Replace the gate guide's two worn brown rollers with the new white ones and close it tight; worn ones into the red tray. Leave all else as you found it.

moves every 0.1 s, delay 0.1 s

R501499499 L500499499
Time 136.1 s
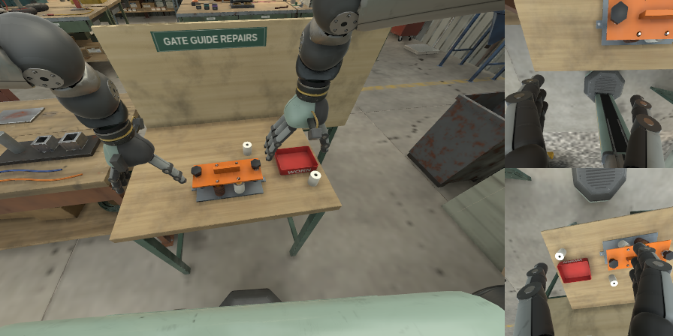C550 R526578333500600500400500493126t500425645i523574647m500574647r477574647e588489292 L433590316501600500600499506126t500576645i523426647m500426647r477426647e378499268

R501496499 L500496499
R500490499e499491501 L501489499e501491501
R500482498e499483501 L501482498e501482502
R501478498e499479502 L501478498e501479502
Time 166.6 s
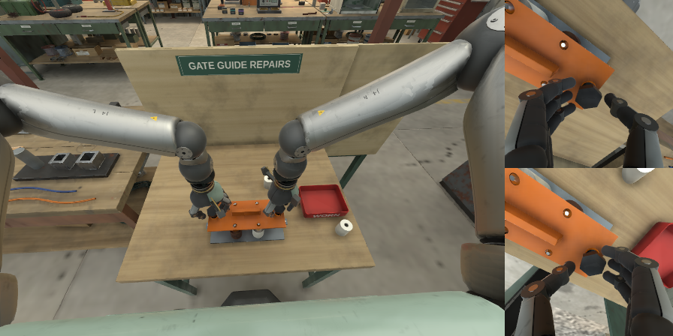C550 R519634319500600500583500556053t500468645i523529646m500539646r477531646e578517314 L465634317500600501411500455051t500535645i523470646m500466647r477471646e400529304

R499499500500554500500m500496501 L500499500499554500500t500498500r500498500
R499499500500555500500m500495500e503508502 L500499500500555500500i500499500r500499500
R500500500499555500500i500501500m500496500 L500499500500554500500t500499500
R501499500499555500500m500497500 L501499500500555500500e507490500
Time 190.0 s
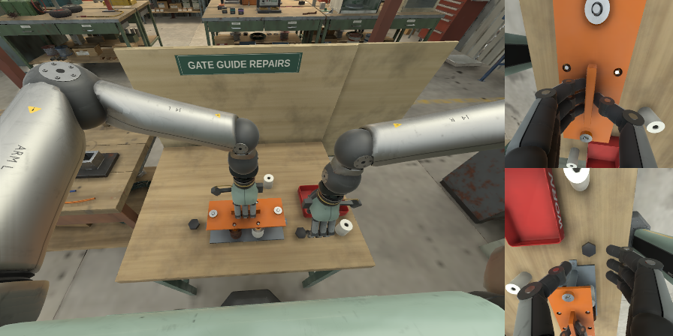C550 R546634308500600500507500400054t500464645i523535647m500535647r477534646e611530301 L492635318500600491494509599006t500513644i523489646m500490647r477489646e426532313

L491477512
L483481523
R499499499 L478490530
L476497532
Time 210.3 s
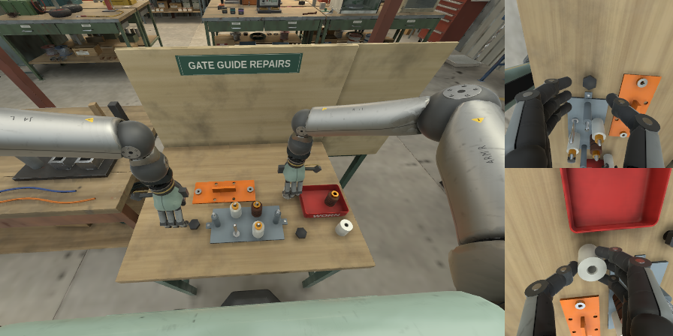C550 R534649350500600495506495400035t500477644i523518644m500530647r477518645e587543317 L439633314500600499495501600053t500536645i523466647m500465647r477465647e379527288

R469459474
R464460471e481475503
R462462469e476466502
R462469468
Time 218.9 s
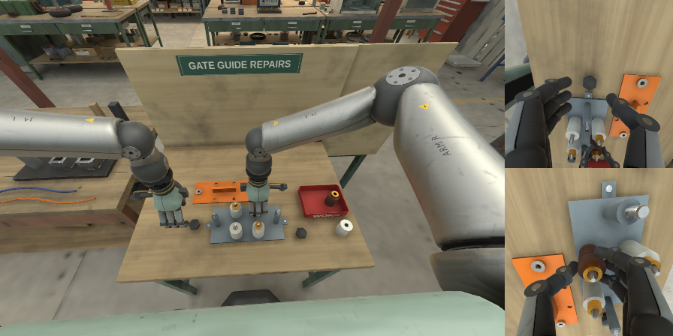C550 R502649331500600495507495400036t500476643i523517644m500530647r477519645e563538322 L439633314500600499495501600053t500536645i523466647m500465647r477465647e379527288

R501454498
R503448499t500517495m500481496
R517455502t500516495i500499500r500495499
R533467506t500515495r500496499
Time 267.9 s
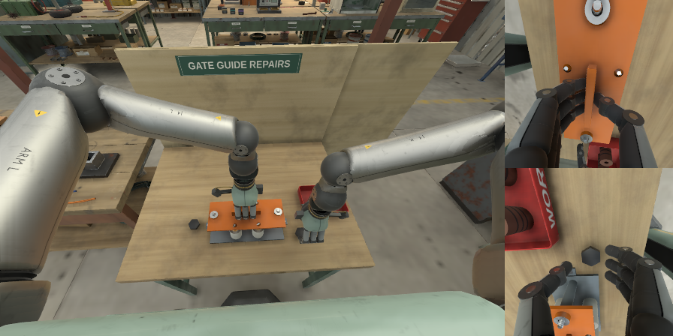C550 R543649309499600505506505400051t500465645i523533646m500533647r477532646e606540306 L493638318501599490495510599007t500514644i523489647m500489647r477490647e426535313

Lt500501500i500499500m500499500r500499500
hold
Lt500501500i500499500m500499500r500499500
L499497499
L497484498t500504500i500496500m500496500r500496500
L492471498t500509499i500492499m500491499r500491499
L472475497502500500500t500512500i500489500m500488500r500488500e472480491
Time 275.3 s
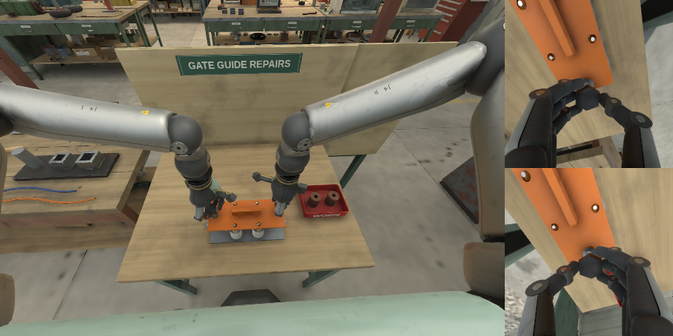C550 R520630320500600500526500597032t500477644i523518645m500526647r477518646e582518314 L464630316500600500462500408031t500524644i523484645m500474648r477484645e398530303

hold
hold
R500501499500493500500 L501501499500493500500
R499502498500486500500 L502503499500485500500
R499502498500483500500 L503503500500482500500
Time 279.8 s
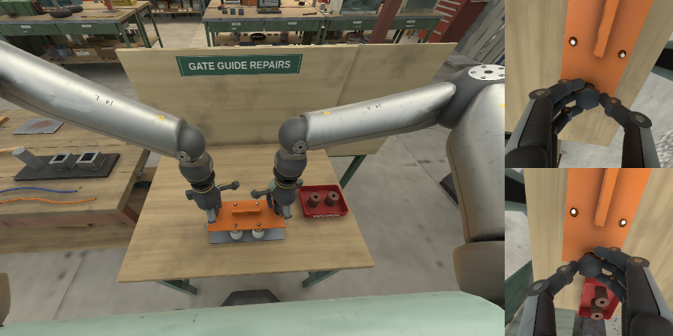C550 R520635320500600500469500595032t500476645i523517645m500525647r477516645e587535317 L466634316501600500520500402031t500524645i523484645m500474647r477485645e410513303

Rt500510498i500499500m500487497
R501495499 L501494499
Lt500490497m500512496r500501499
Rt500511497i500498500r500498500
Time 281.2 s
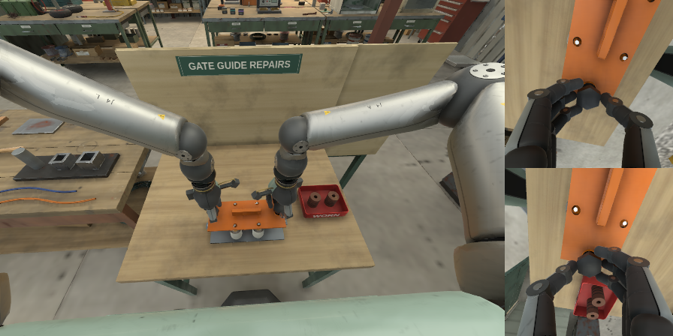C550 R520635321500600500458500591036t500474646i523518645m500527648r477518645e587534316 L466634316500600500531500405036t500527645i523482645m500473647r477483645e410513303

R501498499500452500500t500489498i500513501m500509499r500513501e498492499 L501500499501451499500t500509499i500486501m500492499r500485501
R501499500500446500500t500493499i500511501m500505500r500511501 L500500500501447500500t500506500i500489501m500495500
R500499500500446500500t500497500m500501500 L500499499500447500500t500502500m500499500r500494501
R500499500500445500500i500504500r500504501e496491500 L500499499500445500500e496508502
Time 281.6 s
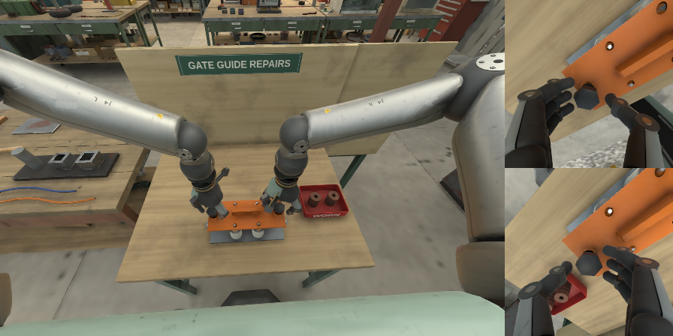C550 R520634321500600500409500541053t500465645i523530646m500535647r477530646e586531316 L466633317500600500586500449051t500535645i523469646m500466647r477469646e408517304

R500499499500446500500t500501500i500502500m500498500 L500500499501446500500m500501500
R500499500500446500500 L500499500501446500500i500499500
R500500500500446501500e496492499 L500499500501446500500
R500500500500446500500 L500499500501446500500
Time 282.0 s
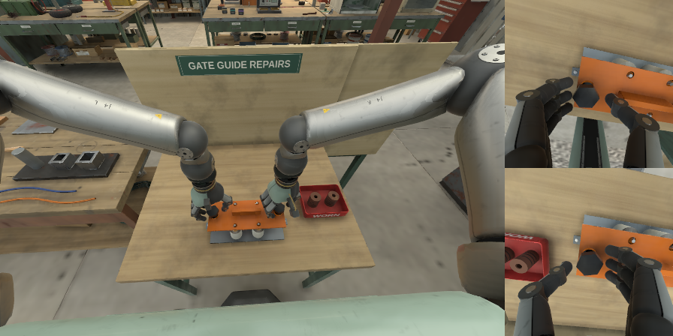C550 R521634321500600500412500452051t500465645i523533646m500534647r477533647e584527316 L466633317500600500592500538050t500535645i523468646m500466647r477467647e405522304

R499499499501446500500 L500500500501446499500e497509501
R499499499500446500500 L499500499500446499500
R499499499500446500500 L499499499500446500500
R499499499500446500500e494491499 L499499499500446500500e497508501
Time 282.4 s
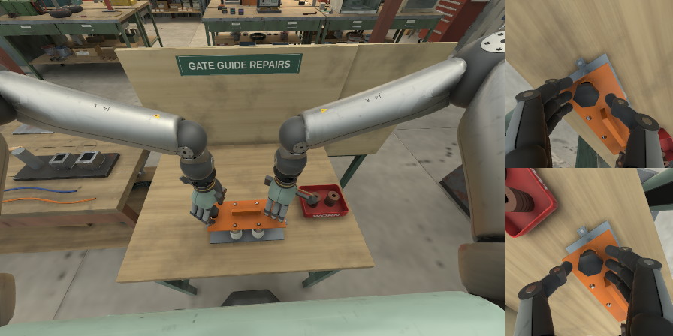C550 R520634321500600500476500403051t500465645i523533646m500533647r477533647e582523315 L466634317500600500535500594050t500535645i523468646m500466647r477467647e402526304

R499499499500445501500 L499499499501445500500
R499499499500446500500e493490499 L499499499501446500500
R499499498501445500500 L499500498500445500500
R499499498501446500500 L499500498500446500500e496507500
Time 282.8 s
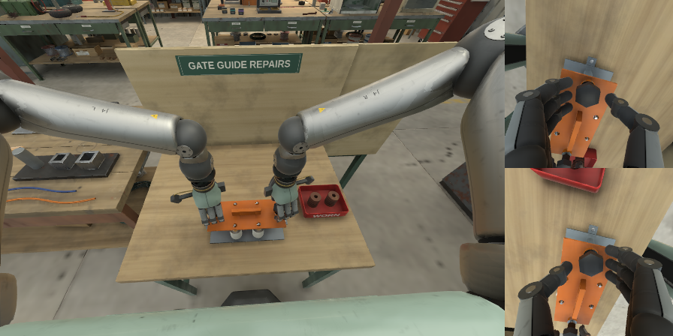C550 R520634321500600500546500411051t500465645i523533646m500533647r477533647e580520315 L465633317500600500464500593050t500535645i523467646m500466647r477467647e401529304

R499499498500445500500e493490499 L500500498501446500500
R500500498500446500500 L500499498501446500500
R500499498500447500500e500501500 L500499498500446500500e498506501
R500500498500446500500 L500499498500446500500e502497500
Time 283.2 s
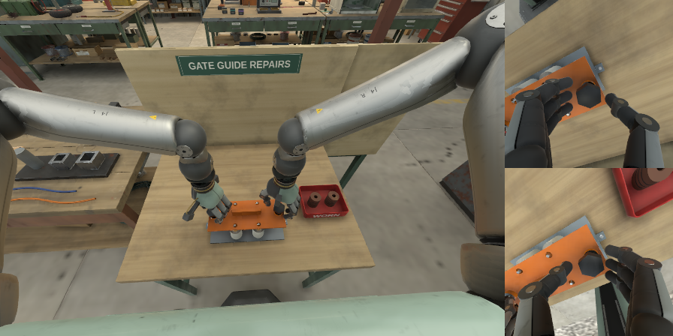C550 R520634321500600500596500473051t500465645i523533646m500533647r477533647e577516314 L465634317500600500407500537050t500535645i523467646m500466647r477467647e399532304

R501500498500445500500 L500499498501445500500e501496500
R501499498500446500500e502503501 L500499498501446500500
R500499498500451500500 L500499498501452500500
R500499498500464501500 L501500499500464500500e502499501
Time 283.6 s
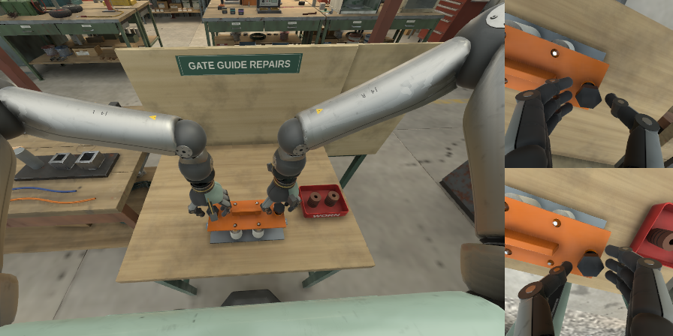C550 R520634321500600500586500551051t500465645i523533646m500533647r477533647e577516314 L465633317500600500409500459050t500535645i523467646m500466647r477467647e400532304

R500499499500478500500 L500500499500477500500e503489500
R501499499500490500500 L500499499501490500500
hold
R500499499
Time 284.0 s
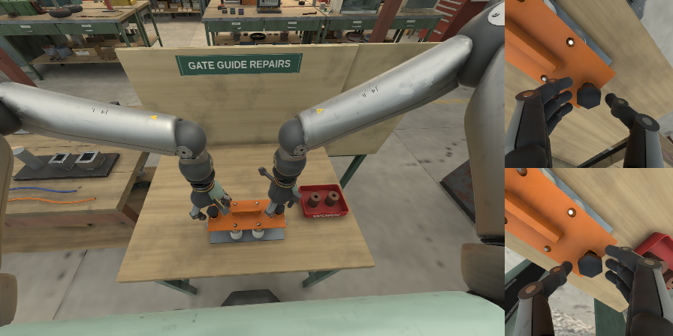C550 R520634321500600500567500574051t500465645i523533646m500533647r477533647e577515314 L465633316500600501425500434050t500535645i523467646m500466647r477467647e400530304

hold
hold
Rt500501500i500499500m500498500r500499500 L500499498t500499500m500501500r500501500
Rt500504500i500496500m500495500r500495500 L500499497t500496500i500504500m500505500r500504500
R500499499t500508500i500492500m500492500r500492500 Lt500492500i500507500m500508500r500508500
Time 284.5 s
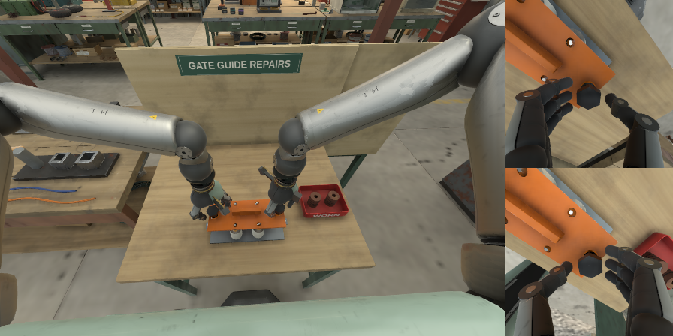C550 R520634321500600500568500574050t500465645i523532646m500533647r477533647e577515314 L465633316500600501424500435050t500534645i523468646m500467647r477468647e400530304

Rt500511500i500490500m500490500r500489500 Lt500490500i500510500m500510500r500510500
Rt500512500i500489500m500489500r500489500 Lt500488500i500511500m500511500r500511500
Rt500500499i500501500m500499499r500501500 Lt500498500i500499500m500501500r500501500
R499500499t500501498i500502499m500498498r500502499 L500499498499500500500t500498499i500498500m500502499r500499500
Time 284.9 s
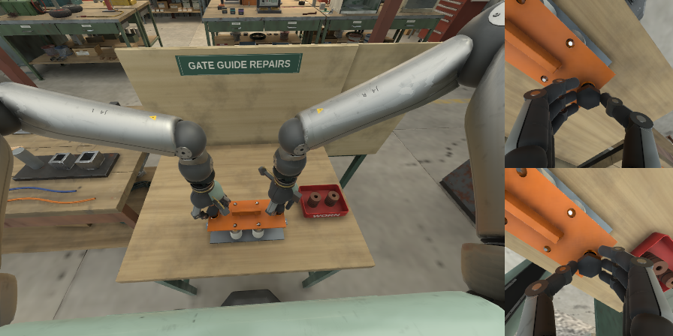C550 R520634321500600500568500574033t500475645i523522647m500526648r477521647e577515314 L465633316500600501424500435033t500525645i523478646m500475647r477478647e400530304

Rt500505498i500501499m500496498r500501499 Lt500494497i500499499m500504498r500500499
R499499499500502500500t500507498r500498499 L500500499500502500500t500492497i500502499m500505498
R500499499500505500500t500508498i500496499m500492498r500495499 L500499499500505500500t500490497i500506499m500509498r500505498
R500499499500510500500i500496499m500491498 L500499499500510500500t500492498r500504499
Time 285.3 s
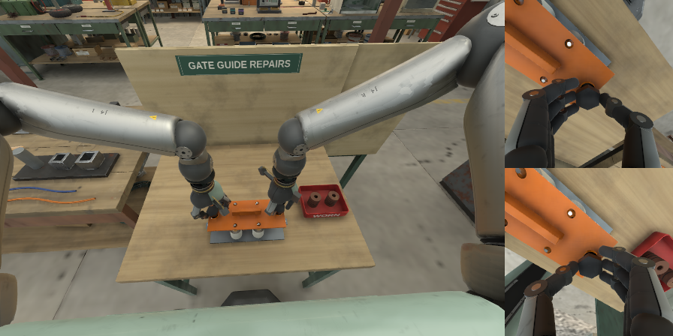C550 R519634321500600500569500572033t500476644i523523646m500527647r477523646e577515314 L465633316500600500423500436032t500524644i523477645m500474646r477478646e400530304

R500499499500518500500t500507498 L500499499500518500500i500503500
R500499500500535500500t500507498i500497500m500490498r500498500 L500499500500535500500t500492498i500502500m500510498r500502500
R500499500500550500500t500507498r500498500 L500499500500550500500e505492500
R500499500500558500500m500489498 L501499500500558500500t500491498
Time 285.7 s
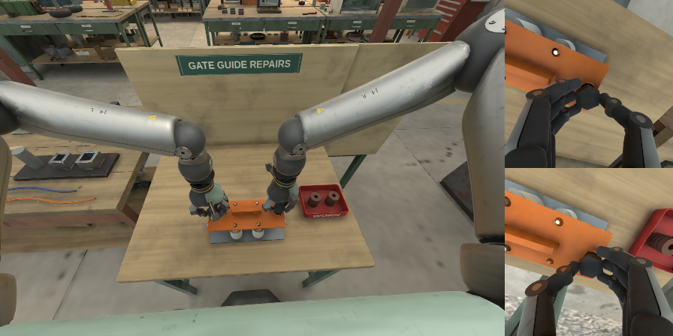C550 R519634321500600500592500539032t500477644i523519645m500527647r477519645e578517315 L465633316500600500404500472032t500524644i523481645m500474647r477482645e400529304

R500499500500559500500t500507498i500499500 L501499501499559500500r500501500e505490500
R499499500500558500500m500488498r500498500 L501499501499558500500
R499499499500559500500t500507498i500499500m500487497e504510502 L502499501500559500500
R500499499500560500500m500486497 L503499500500560500500
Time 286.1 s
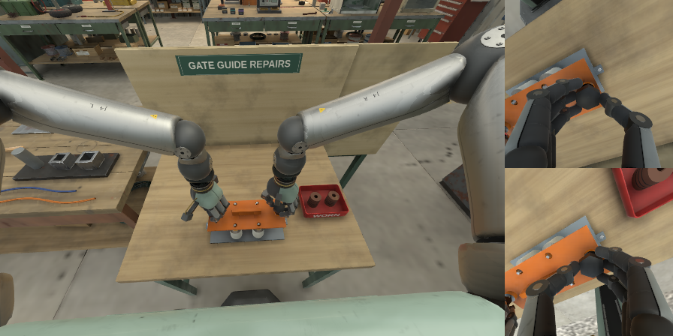C550 R520634322500600500589500454032t500478644i523518645m500528647r477518646e581522315 L465633316500600500417500556032t500524645i523482645m500475647r477483645e402525304

R499499499500559500500 L503499500500559500500e507489500
R499499499500559500500 L504499500500560499500
R499499499501558501500e504509501 L504499500499559499500
R498499499501558501500 L504499499499558500500
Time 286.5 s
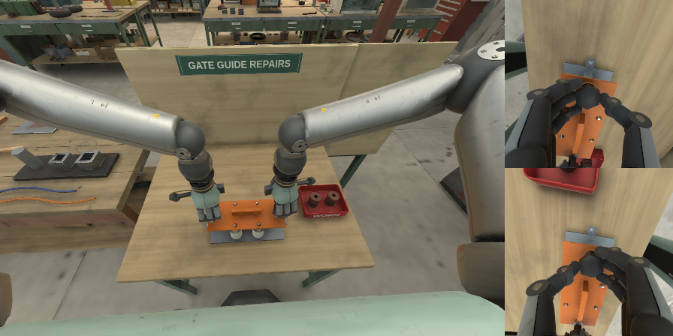C550 R520634322501600500519499402032t500478644i523518645m500527647r477517646e584527316 L465633317500600500493500600031t500524645i523482645m500474647r477483645e404520303

R498499499500558500500m500487497 L504499498500558500500e511489500
R498499499500558500500e502508501 L504499498500558499500e510489499
R498499499501560501500 L504499497499560500500t500491497i500501500m500512497r500501500
R497499500501559501500 L503499496499559500500e501501501
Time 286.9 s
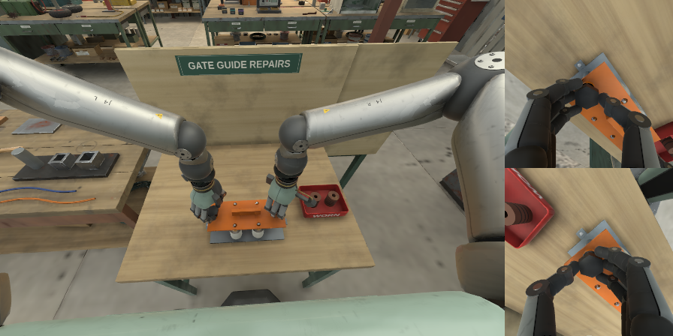C550 R521634321501600499436500423032t500478644i523518645m500527647r477517646e585531316 L465634317500600500572500569032t500522644i523482645m500473647r477483645e408516303

R498499500500559500500e501508501 L502499496499560500500e499503501
R497499500500559500500e496498501 L501499496499560499500
R498499501501559500500e496494500 L501500496499559500500i500501500m500514497r500502500e499503501
R498499501501558500500 L500499496500558500500
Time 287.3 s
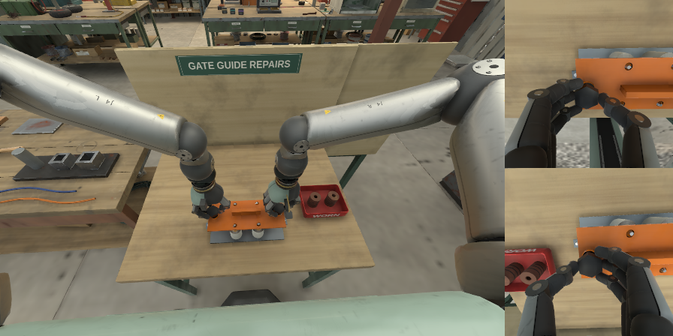C550 R521635321500600499400500501032t500476644i523518645m500526647r477517646e586533316 L466634317500600500599500486031t500522644i523483645m500473647r477483645e409515303

R498499501500559500500 L500499497499559500500
R498499501500558500500t500510497i500499500e502506501 L500500497499559500500
R499499501501556500500e498493500 L499499498499556500500
R499499500501542500500 L499499498500542500500
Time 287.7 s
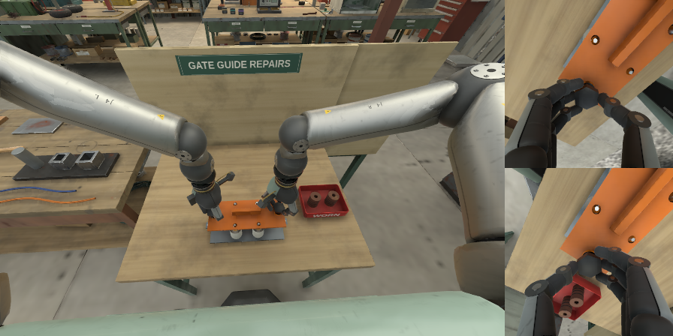C550 R520634320500600499438500578032t500476644i523517645m500525647r477517646e587534316 L466633316500600500551500414031t500522644i523483645m500473647r477484645e410513303

R499499500500527500500e498497500 L500499499500526500500
R500499501500513500500 L500499499500513500500
hold
hold
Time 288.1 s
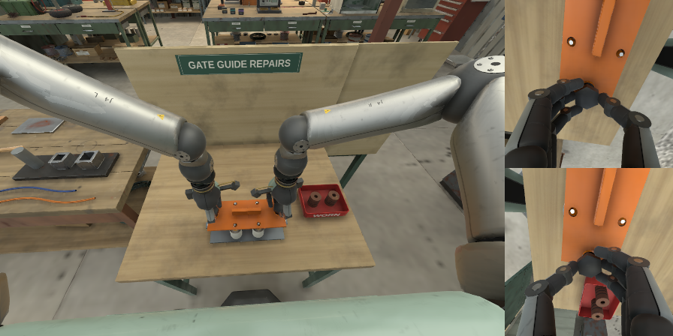C550 R520634320500600500468500595032t500476644i523517645m500525647r477517646e586532316 L466633316500600500519500402031t500522644i523483645m500473648r477484645e411511303

R500499499500500500500
hold
hold
hold
R500499499
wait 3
Rm500490497 Lt500492498
R500499500500499500500t500505499m500495499 L500499499500499500500t500496499m500507499r500501500
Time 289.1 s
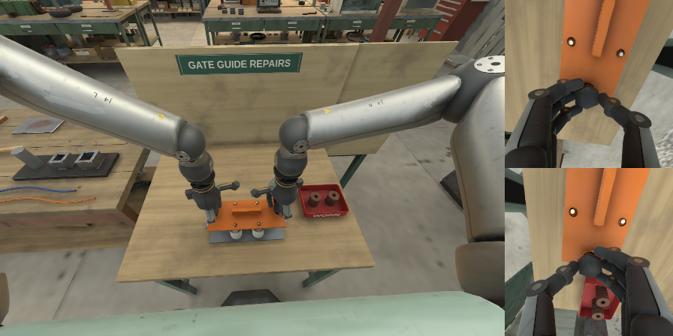C550 R520634320500600500468500595032t500476644i523517645m500525647r477517646e586532316 L466633316500600500519500402031t500522644i523483645m500473648r477484645e411511302

R500499501501498500500t500499500m500499500 L500499499500498500500t500500499m500500501r500499500
R500499501501498500500i500501500m500501500r500501500 L501499499500498500500t500501500i500499500m500499500
R500500500500497500500 L501500499500497500500r500499500
R500500500500493500500t500500499i500502500m500502500r500502500 L500500499500493500500t500501500i500498500m500499499r500499500
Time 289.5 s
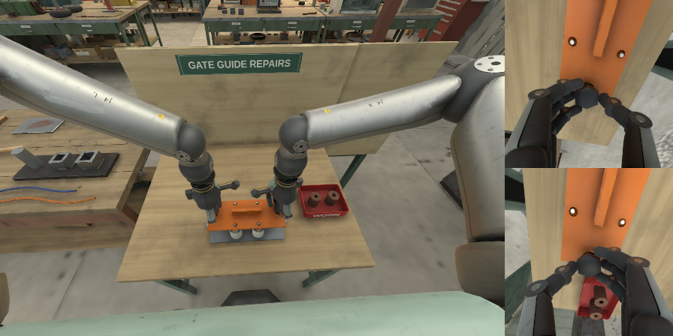C550 R520634321500600500466500594035t500474645i523517645m500526647r477517646e586532316 L466633316500600500522500402034t500524644i523483645m500471648r477483646e411511303

R501500500500486500500t500499500i500503500m500502500r500503500 L500499499500486500500t500502500i500497500m500499500r500498500
R501499500500469500500t500496500i500507500m500505500r500507500 L501499499500470500500t500506500i500493500m500495499r500493500
R501499499500454500500t500491500i500512501m500507500r500513501e497494500 L501500500500454500500t500509500i500488501m500493499r500488500
R501499499501447500500t500489500i500512501m500505499r500512501 L500500500500447499500t500509500i500488501r500488501
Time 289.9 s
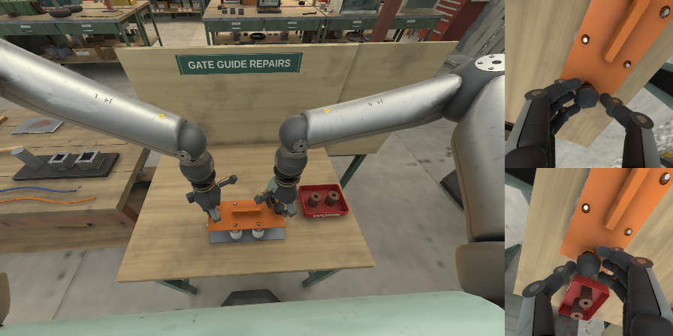C550 R520634321500600500435500576041t500471645i523522645m500529647r477522646e586531316 L466633316500600500554500416041t500527645i523478645m500469647r477479646e410513303

R500499500501447500500e496491499 L500500499501447500500m500498500r500491501
R500500499500446500500t500498500r500504500 L500499499501446500500i500495501m500501500e496508501
R500499499500446500500t500502500i500502501 L500499499500446500500m500502500
R500499500500445500500 L501499500500445500500
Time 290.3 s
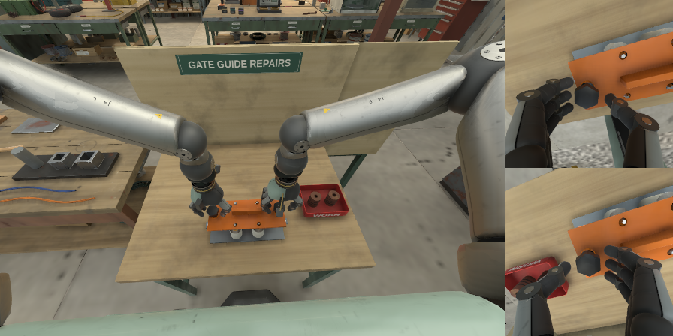C550 R520634321500600500400500505053t500463645i523532646m500533646r477532646e585527316 L466633316500600500598500482051t500534644i523468646m500465647r477468647e407517303

R499499500500446500500e494491500 L500500499501446500500r500499500
R500499500500446500500 L499499500501446500500m500501500
R500500499500446500500 L499500500500446500500e496508501
R499500499500446500500e493490499 L499500500500446500500
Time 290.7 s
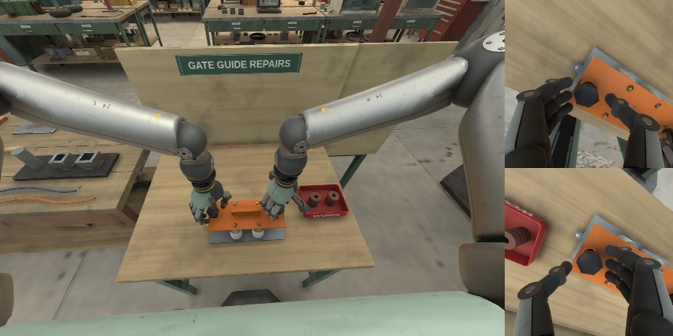C550 R520634321500600500429500430051t500465645i523533647m500533646r477533646e583524315 L466633316500600500580500560050t500534644i523467647m500466647r477467647e405521304

R499499500500447500500 L500499499501447500500
R499499500501446500500 L499499499501446500500
R499499499500446501500e494492499 L499499499501446500500e496508501
R499499498500445500500 L499499499500445500500
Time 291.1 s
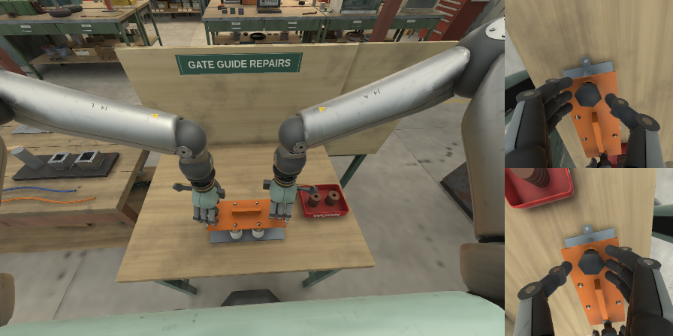C550 R520634322500600500513500401051t500465645i523533647m500533646r477533646e579518315 L466633317500600500500500600050t500534644i523467647m500467647r477467647e402526304

R499499498501446500500 L500500499500447500500
R499500498500446500500e493492499 L499500498501446500500e497508501
R500499499500446500500e499500500 L499499498501446500500
R500499498500446501500 L499499498500446500500
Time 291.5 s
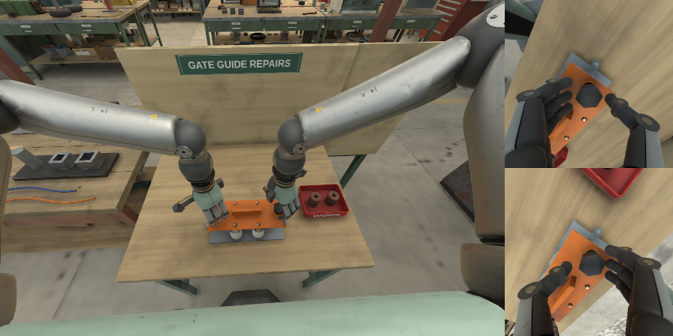C550 R519634322501600500575499434051t500465645i523533647m500533646r477533646e577516314 L465633317500600500434500575050t500534644i523467647m500467647r477467647e401529304

R500500498500446501500 L500500498500446500500
R500499498501445500500e500502501 L501499498500445500500e498507501
R500499498501445500500 L500499498501445500500e500497500
R500500498500446500500 L500499498501446500500e503494500
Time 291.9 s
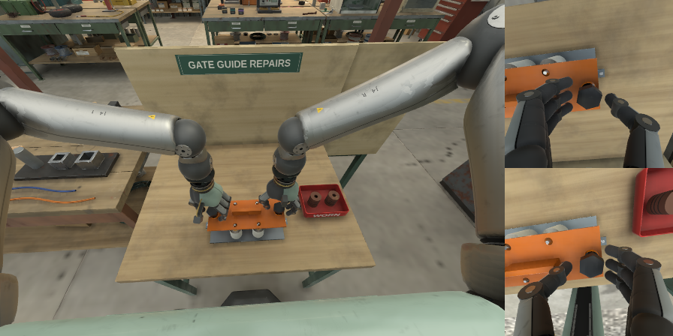C550 R519634321500600500599500510051t500465645i523533647m500533646r477533646e577516314 L465633316500600500400500503050t500534644i523467647m500467647r477467647e399532304

R501499497500448500500e499500500 L501499497501448500500
R501499498500461500500e506508502 L500499498500461500500
R501499499500475500500 L500500499500475500500
R500500499500487500500 L501500499500487500500
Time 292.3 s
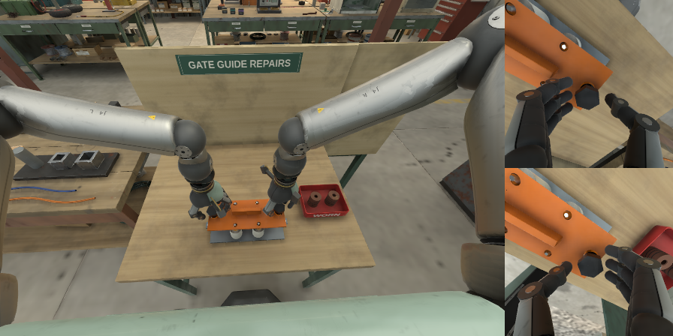C550 R519634321500600500572500570051t500465645i523533647m500533646r477533646e578516314 L465633316500600500420500440050t500534644i523467647m500467647r477467647e399531304

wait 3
L500499499
hold
hold
Rt500503500i500496500m500497500r500497500 L500499499500496500500t500497501i500504500m500504500r500504500
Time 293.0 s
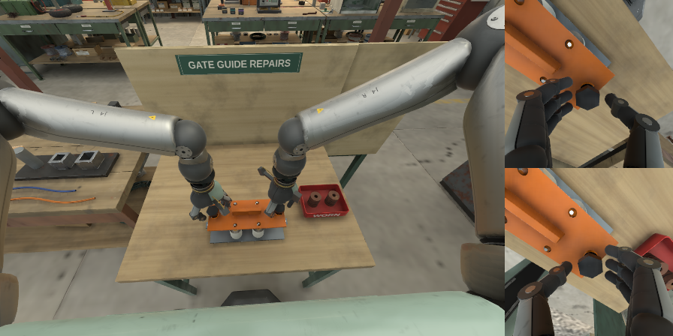C550 R519634321500600500567500575051t500465645i523533647m500533646r477533646e577516314 L465633316500600500424500435050t500534644i523467647m500467647r477467647e399532304

R500499499t500507500i500493500m500493500r500493500 L499498499501492500500t500494501i500507500m500507500r500507500
R500499499500501500500t500510500i500490500m500490500r500490500 L499499499501494500500t500490500i500510500m500510500r500510500
R500499499500502500500t500511500i500489500m500489500r500489500 L500500499500498500500t500489500i500511500m500511500r500511500
R500499499500502500500t500510500i500494500m500494500r500495500 Lt500499500i500501500m500501500r500500499
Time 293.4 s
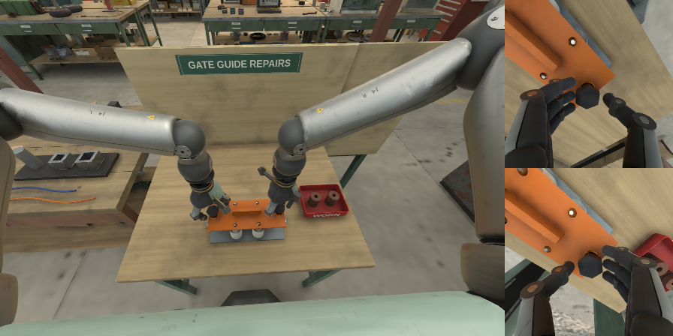C550 R519634321500600500567500574040t500470645i523526647m500528646r477527646e577516314 L465633316500600501429500429039t500530645i523473647m500472647r477473647e399532304

R500499499500503500500t500505500i500495500m500501500r500495500 Lt500498499i500499499m500501499r500499499
R500499499500509500500t500501499i500499499m500497499r500499500 Lt500495497i500500498m500503498r500499499
R500500499500518500500t500505498i500497499m500494498r500498499 Lt500492497i500502499m500505498r500502499
R500500500500535500500t500509497i500496499m500491498r500497499 L500500499500502500500
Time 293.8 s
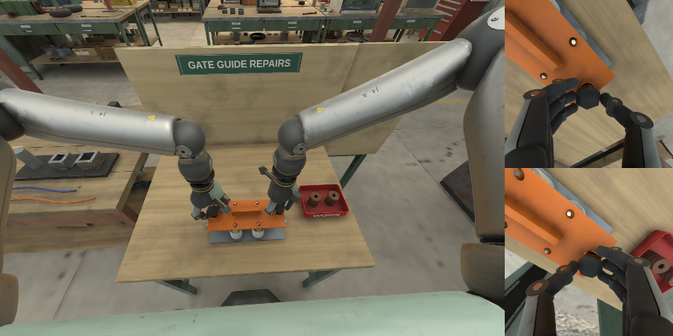C550 R519634321500600500572500569034t500476645i523519647m500527647r477520646e578517314 L465633316500600500430500429034t500525644i523477646m500473647r477476646e399532304

R500499500500551500500i500496499r500497499 L500499499500505500500t500493499i500504500m500508499r500504500
R500499500500558500500t500509497i500496499m500490498r500497499 L500499499500510500500
R500499500500558500500t500509497m500489498r500497499e504509502 L500499500500518500500t500493498m500509498r500503500e502495500
R500499500500558500500r500497499 L500499500500533500500t500492498i500503500m500510498r500503500
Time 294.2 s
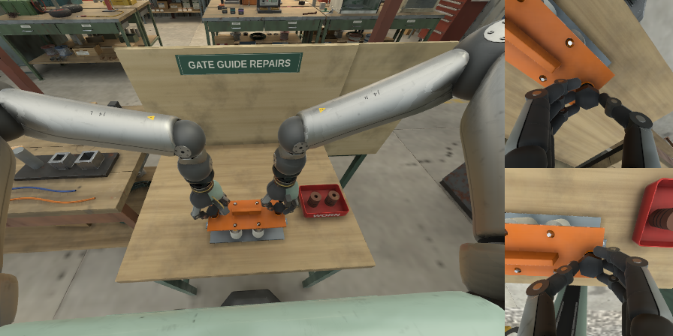C550 R519634321500600500600500507032t500477644i523515645m500527647r477518646e581521315 L465633316500600500424500435032t500523644i523480646m500473647r477479645e399532304

R500499500500559500500 L500499500500548500500
R500499500500559500500e504510501 L501499501500554500500t500491498r500502500e504493500
R500499500500559500500 L501500501500554500500
R500499499500560500500 L501499500500555500500e505491500
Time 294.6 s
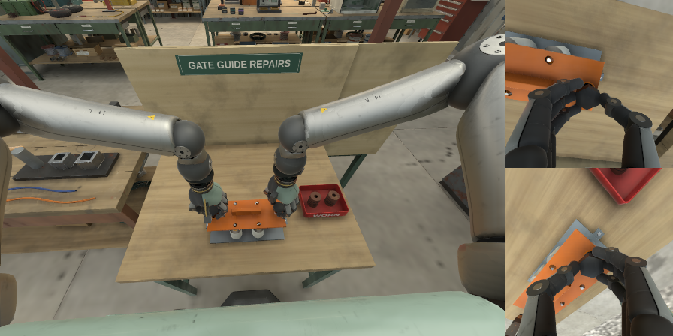C550 R520634322500600500570500428032t500478644i523514645m500527647r477518645e583525316 L465633316500600500400500493032t500524644i523483645m500474647r477482645e400529304

R500499499500558500500 L502499501499554500500
R499499499500559500500e503508501 L502500501499555500500
R499499499501559500500m500487497 L502499500500555500500
R499499499501559500500 L503500500500555500500e508491501
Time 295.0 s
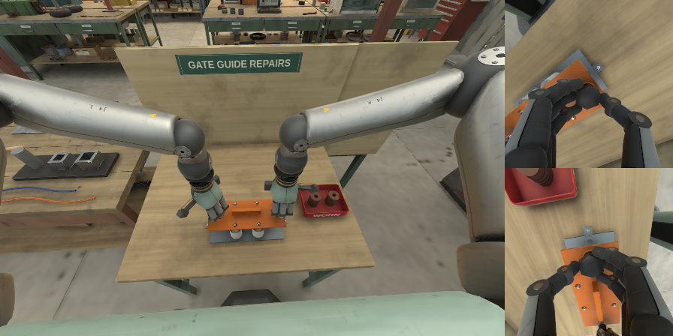C550 R521634322500600499487499401032t500478644i523514645m500527647r477517645e585529316 L464633317500600500428500569031t500524645i523483645m500474647r477483645e401526304

R498499499501559501500 L503500500500555500500
R498499500501559501500e501508501 L503499499499555500500
R498499500500559500500e499502501 L504500499499555500500
R498499500500560500500e498494500 L503500498499555499500
